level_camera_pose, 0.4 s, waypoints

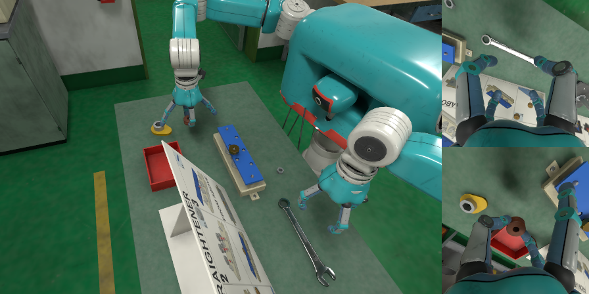R -72 529 581, 0 100 1, 35 1 -94, 26, tips 0 -18 123, 84 0 118, 0 21 123, -80 0 120. L 245 471 261, 0 100 1, 100 0 -1, 80, tips 0 47 123, 46 0 123, 0 -47 123, -47 0 123. Base. Camera 640, 4 75 66, 100 -5 0
R482632395500600501535501406026t500500500i500500500m500500500r500500500 L561618315500600501600500499080t500500500i500500500m500500500r500500500 B500500500

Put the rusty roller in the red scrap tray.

R470633374499600501535501406012t500513494i494500503m500479490r504500501
